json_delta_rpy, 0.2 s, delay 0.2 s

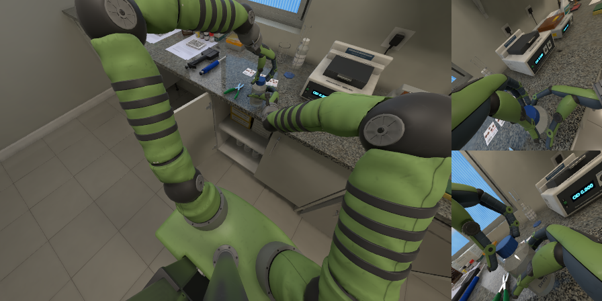R 611 299 968, 33 88 -35, 94 -34 2, 69, tips 14 -2 147, 22 82 145, 6 84 145. L 613 298 1038, 0 0 -100, -85 53 0, 55, tips 15 -6 146, 23 -76 143, 6 -76 144. Camera 25 42 1470, 39 30 -87, 61 -79 0

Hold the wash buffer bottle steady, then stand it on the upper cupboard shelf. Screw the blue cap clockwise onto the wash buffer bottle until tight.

{"right": {"position": {"x": 0.0, "y": -0.1, "z": 0.0}, "grip": 0.46}, "left": {"position": {"x": -0.3, "y": -1.3, "z": -0.6}, "rotation": {"roll": -0.3, "pitch": 0.3, "yaw": 11.7}, "grip": 0.47}}
